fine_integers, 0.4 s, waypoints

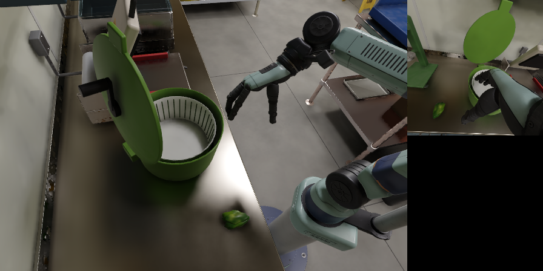R 375 46 314, -11 45 -89, 93 37 6, 94, tips 15 -8 124, 21 101 126, 4 102 125, -12 102 122, -28 101 104. Camera 371 454 776, 17 -54 -82, -92 -39 7
37485,4618,31448,-15296,-22833,-4493,9421,1480,-771,12438,2115,10133,12557,398,10166,12535,-1248,10188,12168,-2816,10128,10402

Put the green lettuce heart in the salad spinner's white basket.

33524,10421,25951,-9803,-27674,-1986,9415,1502,-761,12444,2109,10140,12554,393,10093,12581,-1256,10166,12164,-2815,10134,10424
